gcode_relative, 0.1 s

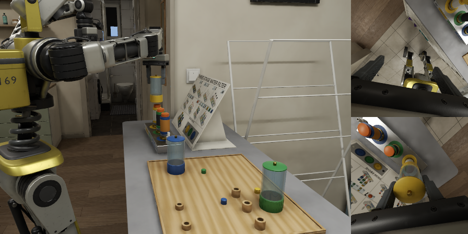R 555 2 250, 0 0 -100, -41 91 0, 57. L 320 180 361, 0 0 -100, 0 -100 0, 110. Base. Camera -294 -958 414, 69 68 -25, 70 -71 0

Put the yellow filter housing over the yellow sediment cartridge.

T1 G91 G1 X0.0 Y0.0 Z0.0 A0.0 B0.0 C0.0 S48.8
